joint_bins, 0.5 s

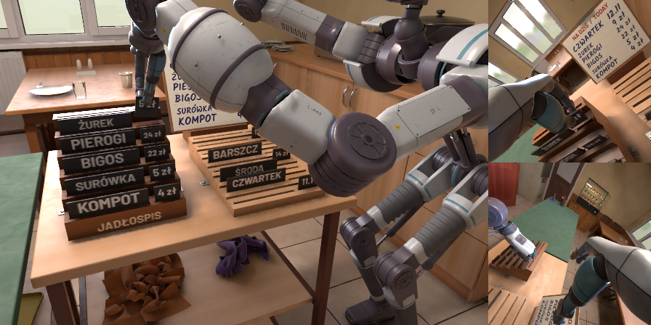R joints 148 44 -63 94 80 -107 46, 723 -221 511, 0 0 -100, 100 0 0, 119, tips 21 -14 152, 30 130 154, 6 130 155. L joints 113 20 -47 79 86 -82 -36, 856 -42 236, 18 -11 -98, -9 99 -13, 0, tips 22 -47 153, 33 -68 154, 9 -66 154. Torso joints 299. Base. Camera 889 829 454, -28 -86 -42, -95 30 1

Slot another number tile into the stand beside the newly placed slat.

128 128 128 128 128 128 128 255 128 128 128 128 128 128 128 128 128 127 127 127 127 130 125 122 0 128 128 128 128 128 128 128 128 128 128 128 128 128
